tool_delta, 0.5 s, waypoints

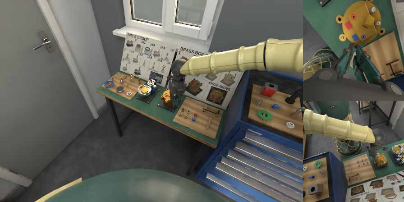R 137 632 573, 0 100 0, 98 0 22, 9. Camera 1472, 0 74 67, 100 0 0

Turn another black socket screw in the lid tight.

R510483501500499620491
